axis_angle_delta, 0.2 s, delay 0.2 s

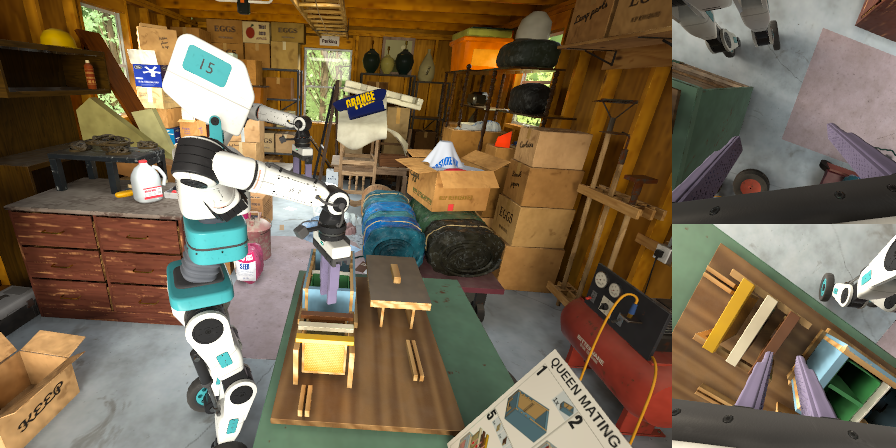R 247 -502 177, 0 1 -100, 3 100 1, 33. L 439 199 267, 0 0 -100, 0 100 0, 128. Base. Camera -101 -1201 689, 42 83 -37, 90 -44 5

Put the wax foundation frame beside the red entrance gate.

right position: -1.8 -3.4 -0.7; rotation: -0.01 0.02 -1.00 17.2
left position: 0.0 0.0 0.0
base: 0.0 0.0 0.0
